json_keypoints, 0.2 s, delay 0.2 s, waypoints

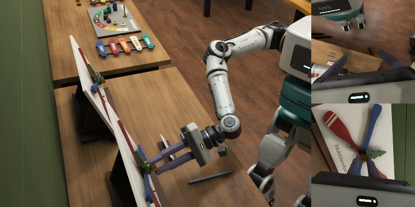R 766 -160 182, 85 -39 -34, 14 -46 88, 29. L 350 130 433, 0 0 -100, 0 100 0, 128. Base. Camera 1249 396 997, -52 -59 -61, -74 68 -3
{"right": {"points": [663.6, -112.4, 223.5, 762.5, -148.3, 160.9, 769.3, -171.0, 203.9]}, "left": {"points": [349.8, 130.4, 553.5, 349.7, 204.3, 433.4, 349.8, 56.3, 433.6]}, "base": [0.0, 0.0, 0.000]}

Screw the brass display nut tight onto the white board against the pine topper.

{"right": {"points": [664.0, -112.8, 223.6, 769.3, -151.0, 179.3, 763.6, -169.2, 186.0]}, "left": {"points": [349.1, 130.8, 553.6, 349.0, 204.8, 433.5, 349.2, 56.8, 433.7]}}
